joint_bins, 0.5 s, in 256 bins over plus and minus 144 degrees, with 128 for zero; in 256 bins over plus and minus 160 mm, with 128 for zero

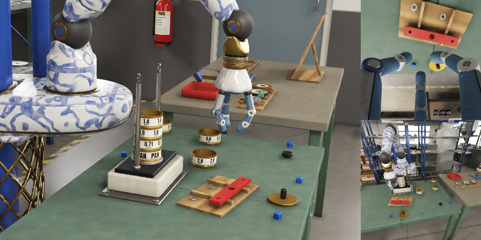R joints 28 36 3 97 -2 48 -67, 495 -215 957, -1 1 -100, 74 67 0, 33, tips 0 -24 146, 22 13 146, -21 12 146. Torso joints 590. Base. Camera 353 -1668 1384, 1 96 -28, 100 0 4

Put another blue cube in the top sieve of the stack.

126 146 126 108 129 131 135 56 128 128 129 128 127 128 127 129 128 128 128 128 128
